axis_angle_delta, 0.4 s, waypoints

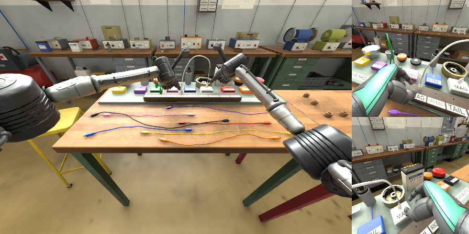R 814 -208 964, 53 37 -76, 65 -76 8, 8, tips 15 30 124, 15 64 125, 6 44 74, -10 40 66, -21 39 59. L 743 -5 957, 39 -48 -79, -82 -57 -7, 4, tips 16 -33 123, 16 -62 124, 6 -43 73, -10 -40 65, -21 -39 59. Base. Head 0 27. Camera 190 0 1221, 77 0 -64, 0 -100 0

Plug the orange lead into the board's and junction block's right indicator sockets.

right position: -9.5 -4.6 1.7; rotation: -0.85 0.38 0.38 26.4; gripper: 1.0; thumb: 0.0 -0.2 0.0; index: 0.0 0.1 0.0; middle: 0.0 0.0 0.0; ring: 0.0 -0.1 0.0; little: 0.0 0.0 0.1
left position: -8.2 0.7 2.2; rotation: 0.90 0.13 -0.41 26.0; gripper: 1.0; thumb: -0.1 0.4 0.1; index: -0.1 -0.3 0.1; middle: 0.0 0.0 0.1; ring: 0.0 0.0 0.1; little: 0.0 0.0 0.1
base: 0.0 0.0 0.0
